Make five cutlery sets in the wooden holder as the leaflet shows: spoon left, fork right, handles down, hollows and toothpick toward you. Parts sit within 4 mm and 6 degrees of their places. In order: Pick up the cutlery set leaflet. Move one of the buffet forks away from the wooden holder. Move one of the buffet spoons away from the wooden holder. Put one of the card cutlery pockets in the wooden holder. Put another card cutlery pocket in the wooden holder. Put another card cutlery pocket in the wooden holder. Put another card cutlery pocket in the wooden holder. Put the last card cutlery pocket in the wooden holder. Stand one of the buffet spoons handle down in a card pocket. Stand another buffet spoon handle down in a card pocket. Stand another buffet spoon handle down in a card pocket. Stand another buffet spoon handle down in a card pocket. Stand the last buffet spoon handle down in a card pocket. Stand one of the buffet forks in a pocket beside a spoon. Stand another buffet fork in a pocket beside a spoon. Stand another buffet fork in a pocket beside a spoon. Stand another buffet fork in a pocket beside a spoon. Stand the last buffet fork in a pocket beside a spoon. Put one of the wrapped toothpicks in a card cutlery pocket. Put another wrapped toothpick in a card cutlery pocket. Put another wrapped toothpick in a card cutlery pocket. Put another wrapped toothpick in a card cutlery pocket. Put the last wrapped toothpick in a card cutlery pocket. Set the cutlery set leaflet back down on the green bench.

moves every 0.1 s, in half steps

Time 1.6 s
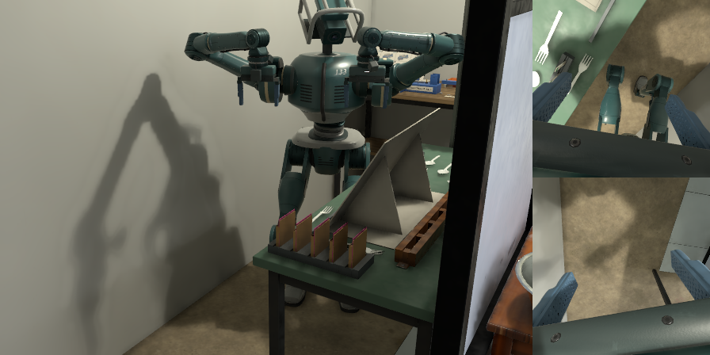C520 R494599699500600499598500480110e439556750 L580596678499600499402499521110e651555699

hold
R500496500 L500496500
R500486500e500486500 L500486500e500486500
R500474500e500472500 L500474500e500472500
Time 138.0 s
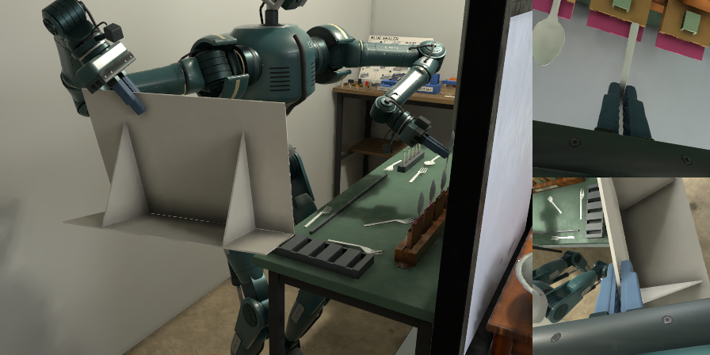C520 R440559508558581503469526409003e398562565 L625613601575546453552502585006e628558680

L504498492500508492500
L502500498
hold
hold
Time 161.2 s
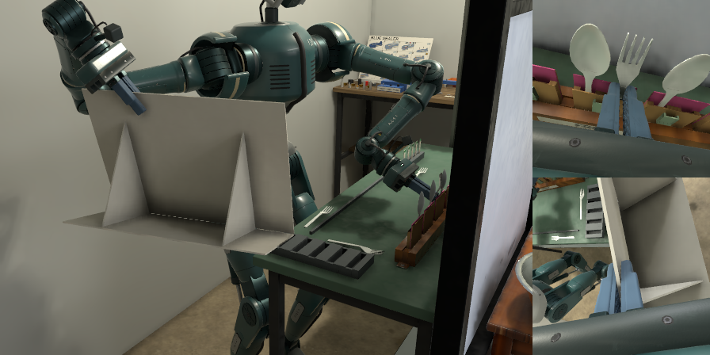C520 R440559508558581503469526409003e398561565 L610632572575543450445499416010e616568639

hold
hold
L498498502
L485492511e498490494
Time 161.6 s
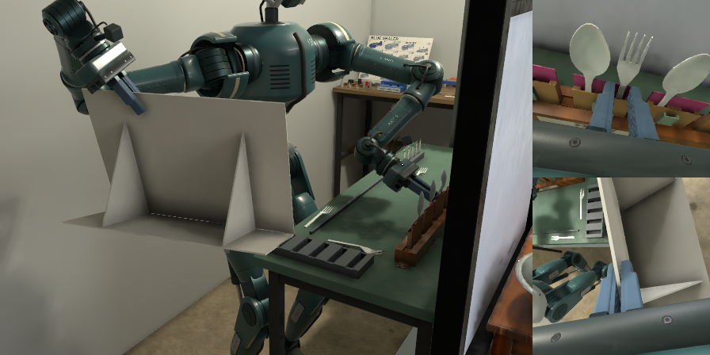C520 R440559508558581503469526409003e398561565 L610632572575543450445499416016e616568639

L471484518502502500500e498490494
L465486520508512500500e504486502
L469490518512522503500e511478513
L467494516516528503500e513472515
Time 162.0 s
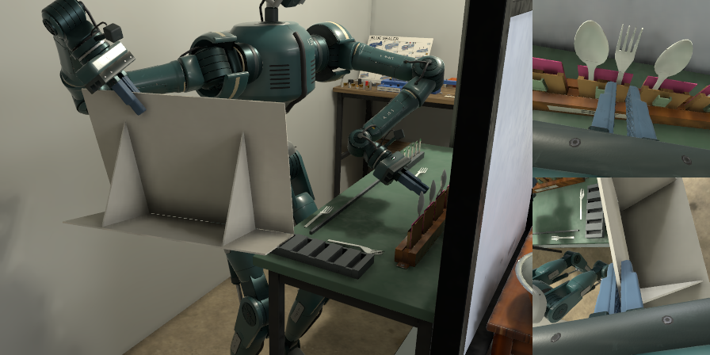C520 R440559508559581503469526409003e398561565 L603629576571546446438503421013e617564640

L463498518518530503500
L457498518518532503500e513484521
L451500519518532503500e513494523
L447502521518532505500e507494516
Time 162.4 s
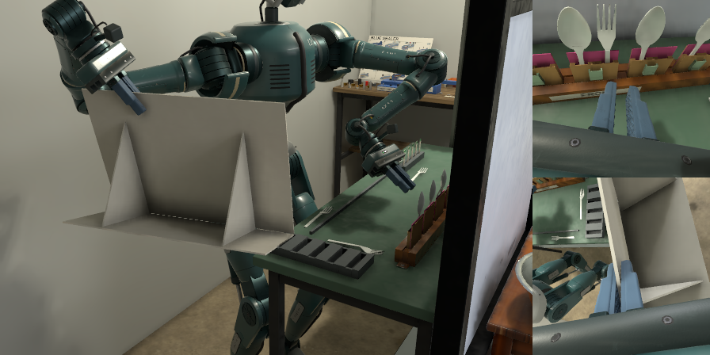C520 R440559508558581503469526409003e398561565 L594628580556555438421511439013e620560644

L443504521516532505519e504488506
L441504521516532503500
L437506520518532503500e502498502
L437508520518532505500e502506506
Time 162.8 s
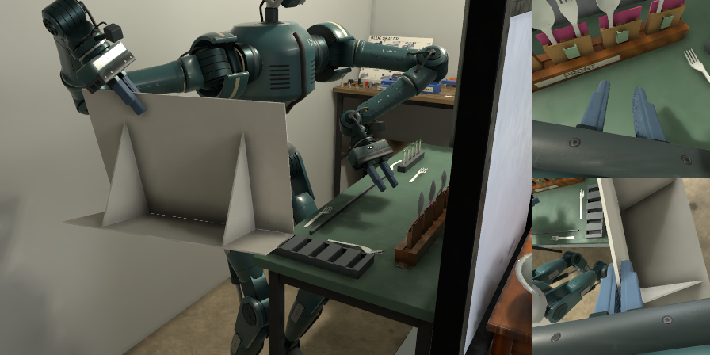C520 R440559508558581503469526409003e398561565 L580629584539565434409515461032e620559645

L435510522518532505500e498504498
L435510520518532503500e495494486
L435510518518532503500e487492477
L437512518518532503500e487488475
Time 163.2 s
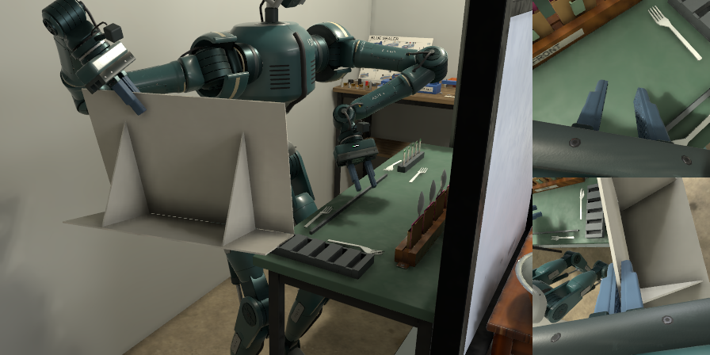C520 R440559508558581503469526409003e398561565 L566632589521574436402516486032e619558642

L437512520518532505500e486484473
L439514519518532505500
L443514517518532503500
L447516513518532503500
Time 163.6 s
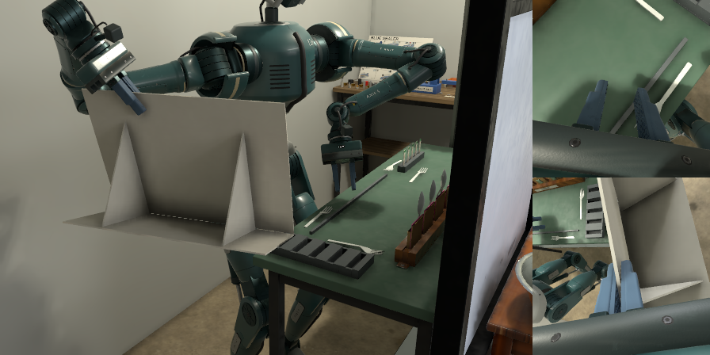C520 R440559508558581503469526409003e398561565 L553635593505583444402514512032e616555637

L451516511518532505500
L457516510518532505500
L461518508518532503500e480476473
L468518506518530503500e478468471
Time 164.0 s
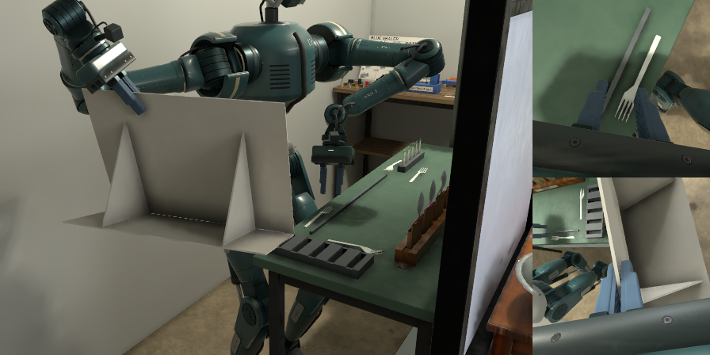C520 R441559508558581503469526409003e398561565 L543639595490589456407508537032e612552631

L476518503516528503500e476468473
L484516501512524503500
L490514499510516503500
L494508498506508502500
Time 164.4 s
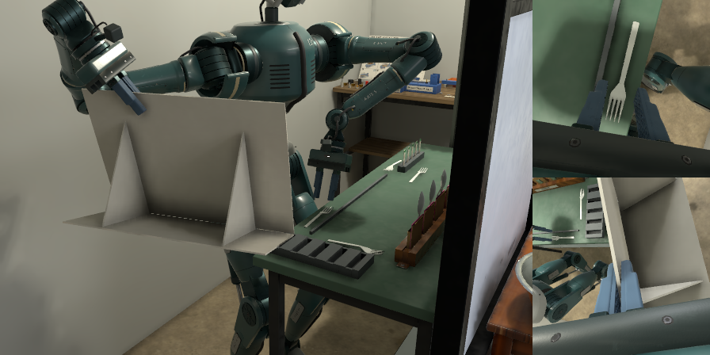C520 R440559508558581503469526409003e398561565 L539642595482593468415502553032e607546626

hold
hold
hold
hold
L496514496500500500488
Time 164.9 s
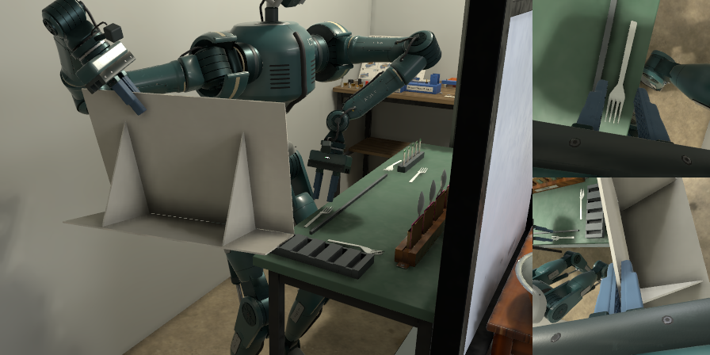C520 R440559508558581503469526409003e398561565 L539643595481593469416501554032e607546626

L492528492
L491532487498502500500
L493530488498502500496
L495528490
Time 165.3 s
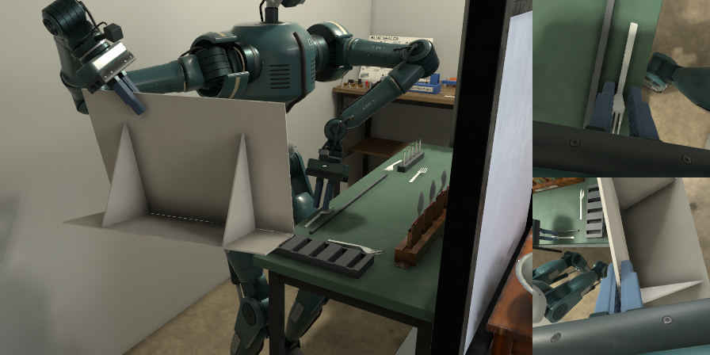C520 R440559508558581503469526409003e398561565 L537649592481593468416501555017e605552624

L494522494
L496512498
hold
hold
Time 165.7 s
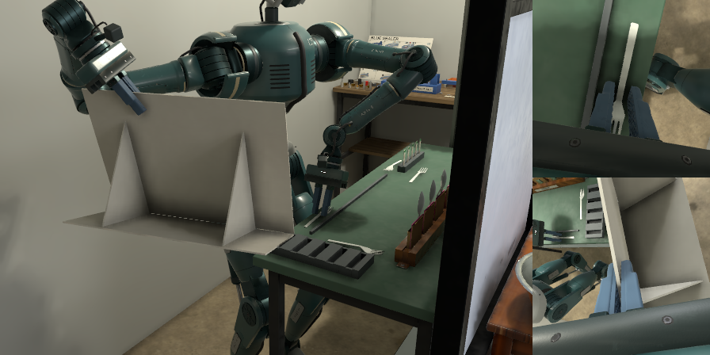C520 R440559508558581503469526409003e398561565 L537652591481593468416501555017e604555623

L500500500500500500483
hold
hold
hold
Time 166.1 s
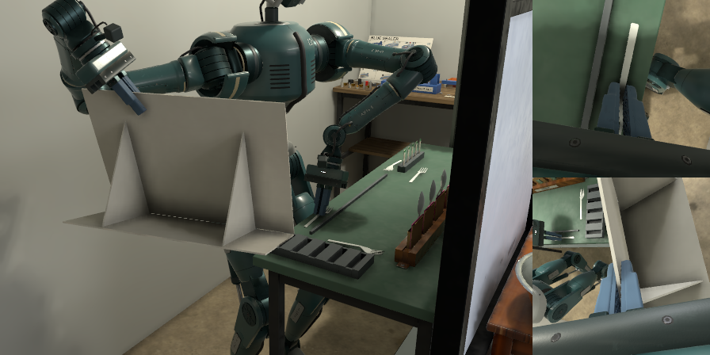C520 R440559508558581503469526409003e398561565 L537652591481593468416501555006e604555623

hold
hold
L502482498500502496500
L506466496502506492500
L512466493505512484500
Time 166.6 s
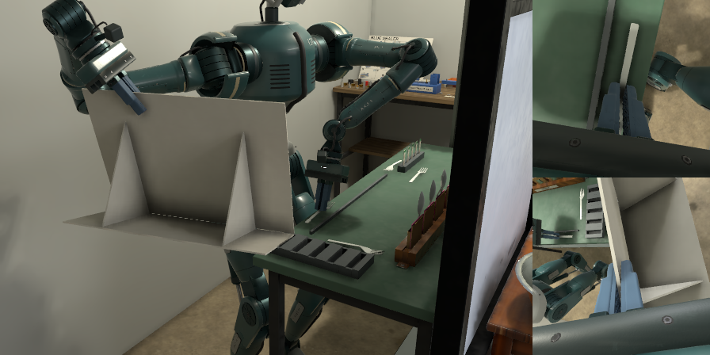C520 R440559508558581503469526409003e398561565 L538647591484594470418504557006e603551622

L519476489505518476500e452428467
L527478482506522472500e444426469
L535474478506524470500e461440484
L544472474506522470500e476458495
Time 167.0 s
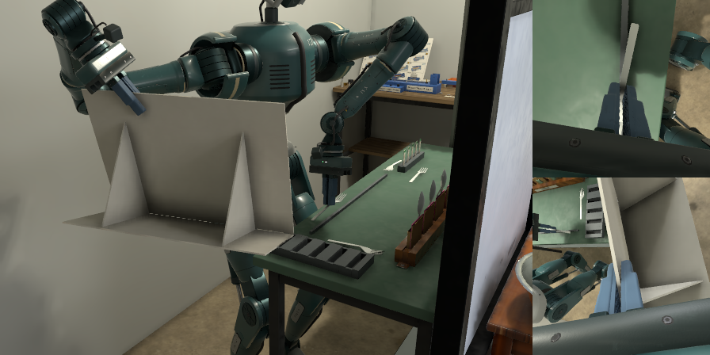C520 R440559508559581503469526409003e398561565 L544642587499597475431518570006e594536617

L548468471506522470500e490470501
L552466467506522470500e496476506
L554466465508522470500e490472503
L556466463508522472500e482466501
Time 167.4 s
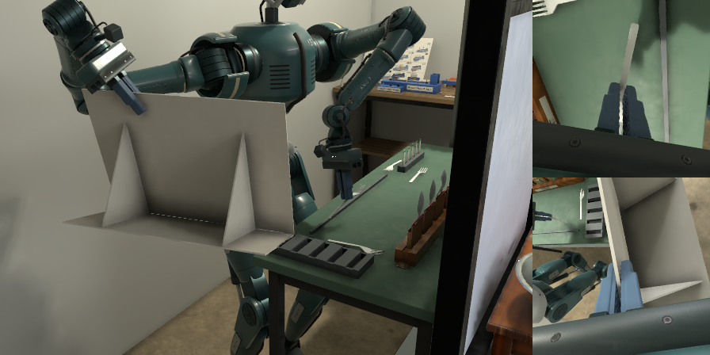C520 R440559508558581503469526409003e398561565 L555635579517596479449527581006e592530617

L556464461506524470500e494478504
L558464463506524470500e504492506
L558466465506522470500
L556466465506522470500e494486502
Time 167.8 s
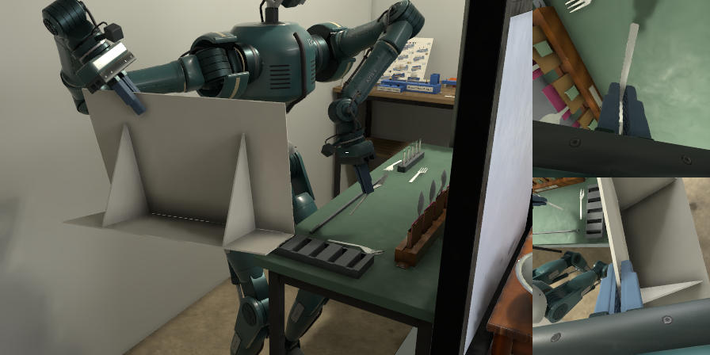C520 R441559508558581503469526409003e398561565 L568627572534592479470532590006e591526618

L552468467506524470500e502498502
L550470469506524470500e500498500
L548472471506522470500e498502498
L544474472506522470500e500504498
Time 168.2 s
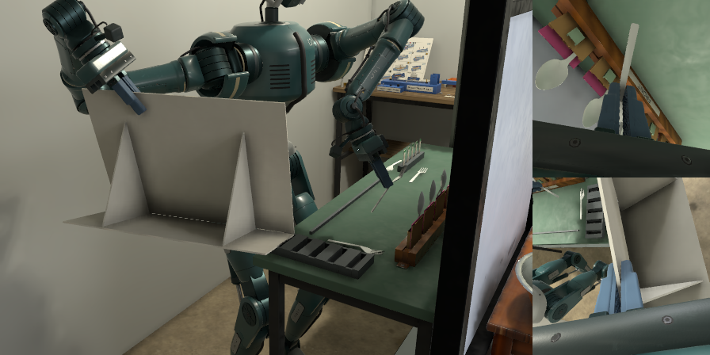C520 R440559508558581503469526409003e398561565 L578620565549584476493531595006e591525618

L537478476506522472500e496502496
L533478478504524472500e500504498
L531480480504524470500e502508498
L529484484506522470500e506518496
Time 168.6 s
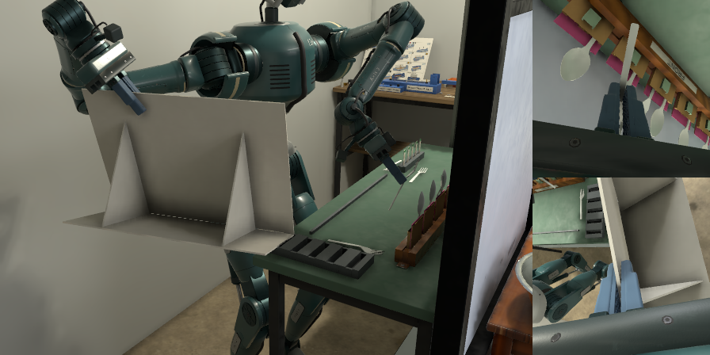C520 R440559508558581503469526409003e398561565 L586616560562572469516527595006e591527618

L525486483506522470500e502518494
L523490485506522472500e506520496
L521490487506522472500e504518496
L519492489506522470500e508520498
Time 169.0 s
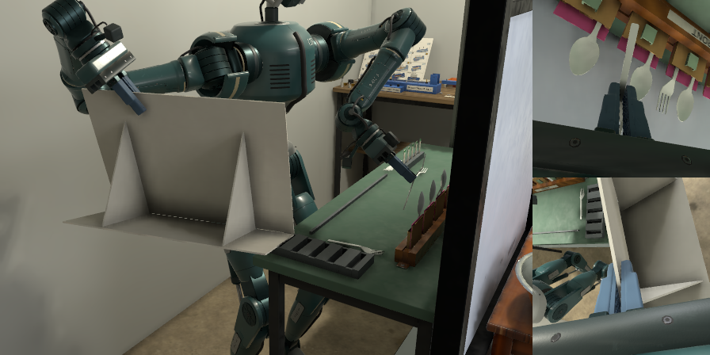C520 R440559508558581503469526409003e398561565 L590613557570560461536516592006e592531617

L517492489506524470500e514528501
L517494491506522472500e516528503
L517496491505520474500e514524503
L515498491503516478500e508518500
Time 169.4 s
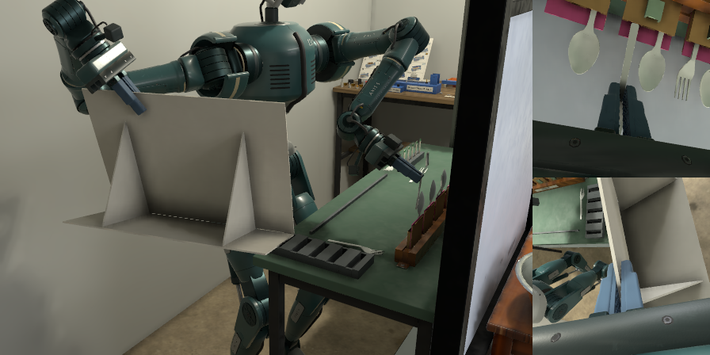C520 R440559508558581503469526409003e398561565 L594612555574547452553503585006e595536617

L513498491503512484500e508512502
Le502506500
L504500500500502498500
hold
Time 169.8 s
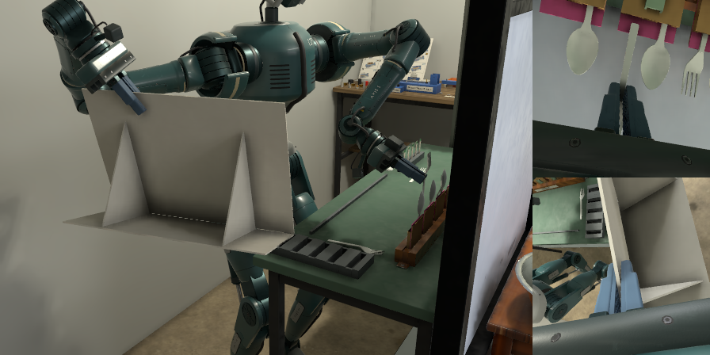C520 R440559508558581503469526409003e398561565 L595612554575543450556500583006e596538617

hold
L506504496e506508502
L511508491e512518505
L511514491500502500500e516524507
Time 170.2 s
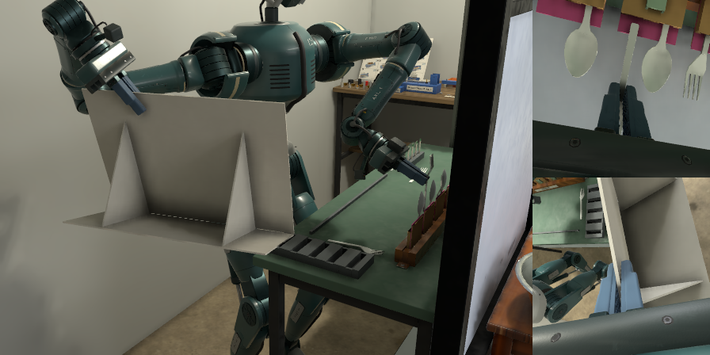C520 R440559508558581503469526409003e398561565 L597613553575543450556500583006e597540618

L506516494e512524505
L502520498e506528500
L500526500e506534500
L500538502e506548500
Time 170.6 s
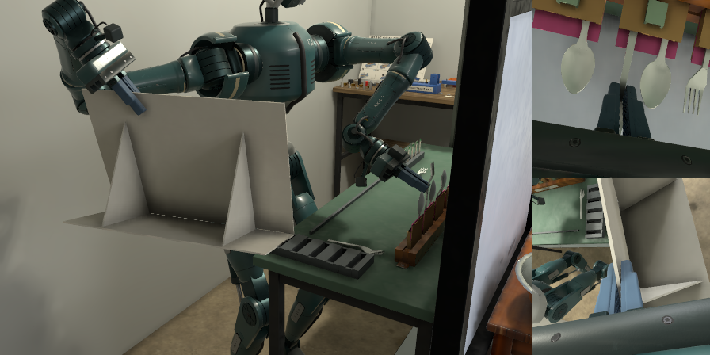C520 R440559508558581503469526409003e398561565 L597619552574543449557500582006e599546618

L500546502e510556503
L498550502e506564504
L498548502e500554502
L498542500e496540500
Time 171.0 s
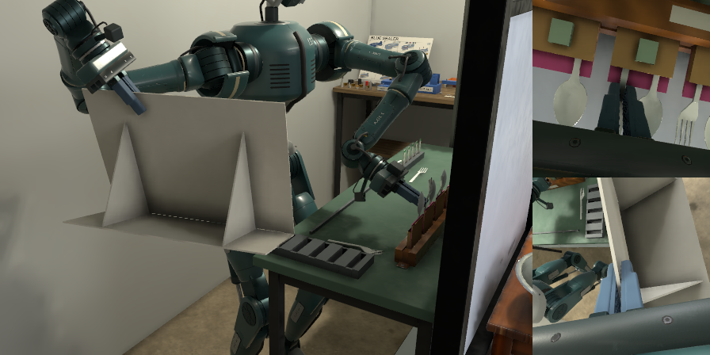C520 R440559509558581503469526409003e397561566 L597629553575543449556499583006e600558619

L498530500e498532502
L498514500
L500504502
hold
hold
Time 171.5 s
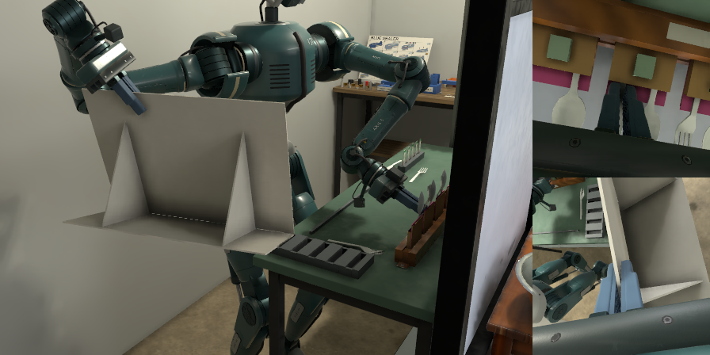C520 R440559508558581503469526409003e398561565 L597632553574543449557499582006e600562619

hold
L500500500500500500510
L500500500500500500508
hold
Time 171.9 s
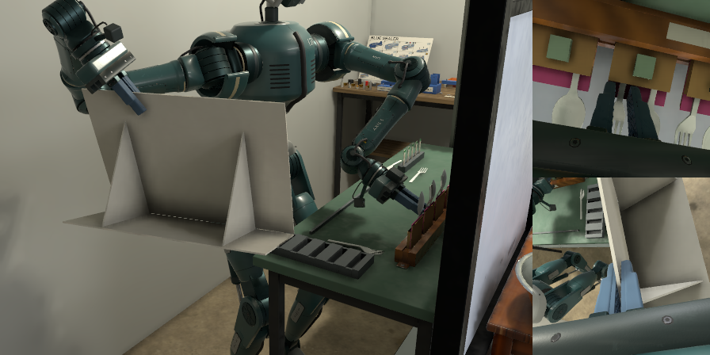C520 R440559508558581503469526409003e398561565 L597632553574543449557499582014e600562619

hold
L496496504
L483488513
L475484523498496504500
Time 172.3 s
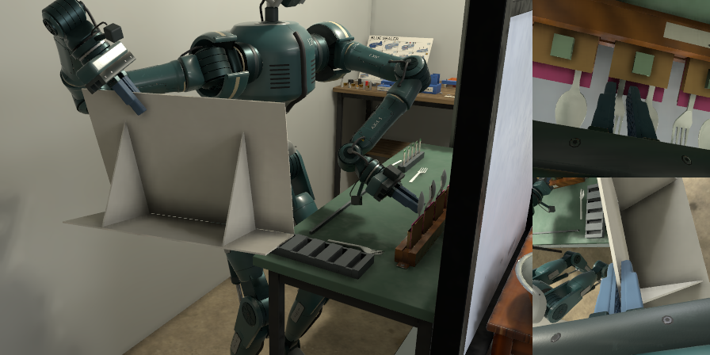C520 R440559508558581503469526409003e398561565 L595631554574543449557500582014e600562619

L480486529497488514500
L492490534497480522500
L502494542495478526500
L507498554495476526500
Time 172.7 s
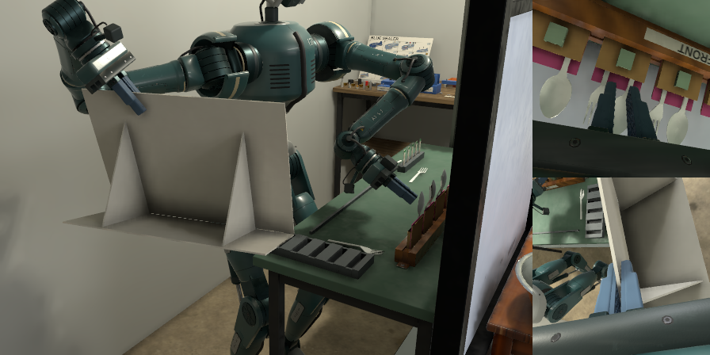C520 R440559508559581503469526409003e398561565 L593629563573554458544511589014e604561623

L510500563494474528500
L516500571494474528518
L519500579494476528500
L523502587494476528500
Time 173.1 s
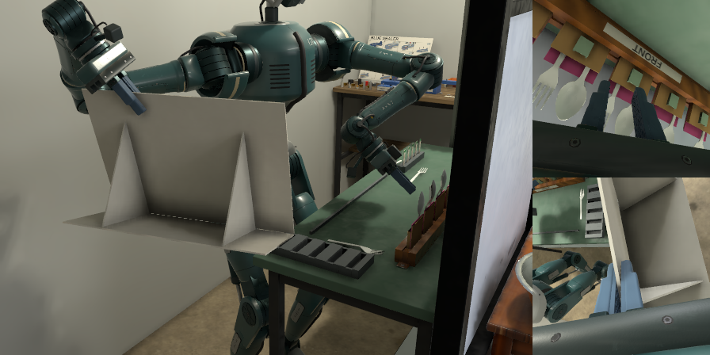C520 R440559508559581503469526409003e398561565 L597629579567567468523522595031e614562634

L527504594494476528500e549496585
L528506598494474528500e547490593
L530506600496474528500e544494609
L532506604496476528500e537494624
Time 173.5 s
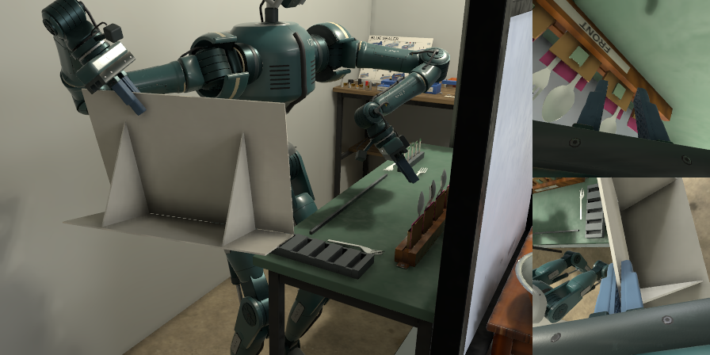C520 R440559508558581503469526409003e398561565 L603630600556579476500529596032e624561655

L534506606494476528500e524490634
L534508604495476526500
L534508604497476526500
L534508604497478526500
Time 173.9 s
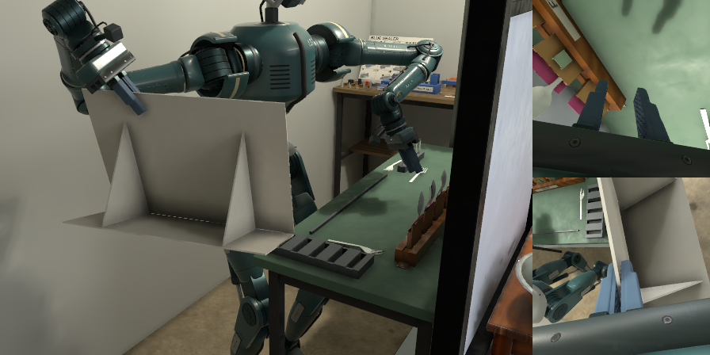C520 R440559508559581503469526409003e398561565 L610631623543589482477530593032e628558687

L534510602495478526500
L534512602494476528500
L534512600496474528500
L534512598496474528500
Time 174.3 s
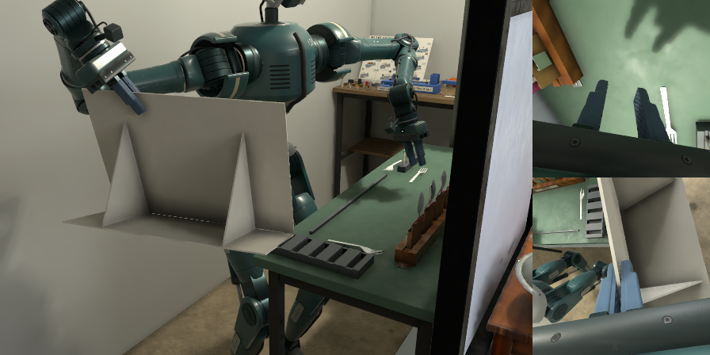C520 R440559508558581503469526409003e398561565 L618634645527595484455527585032e617556720

L533512594494476528500
L531514590494476528500
L527516582494476528500
L526516572494476528500e450502539
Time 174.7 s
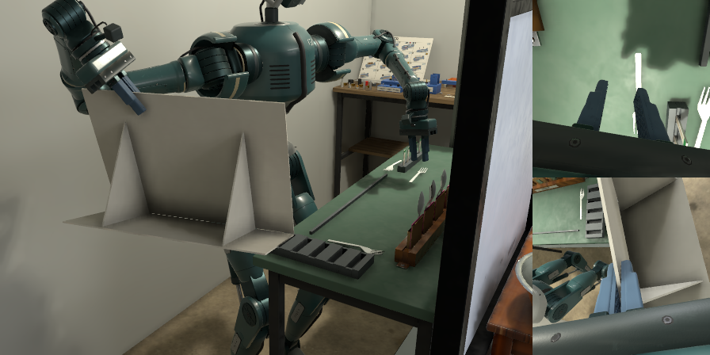C520 R440559508558581503469526409003e398561565 L624637663509598483436519574032e601554738

L522514563496476528500
L519516553496476528500
L514516541495476526500
L510516531495478524500
